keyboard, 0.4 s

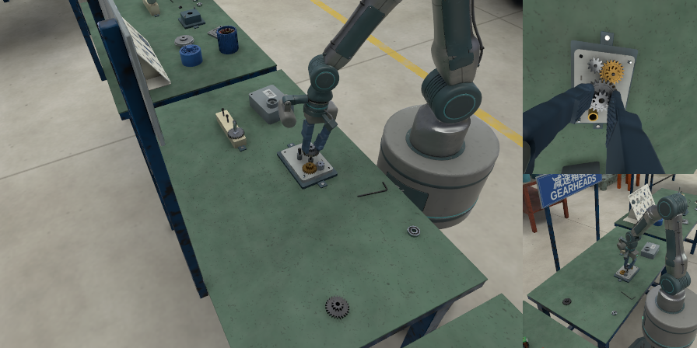R 86 812 895, -15 99 -5, -95 -16 -26, 24. Base. Camera 1717, -5 72 70, 100 6 0

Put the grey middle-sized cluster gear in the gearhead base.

> d1 f8 w1 x9
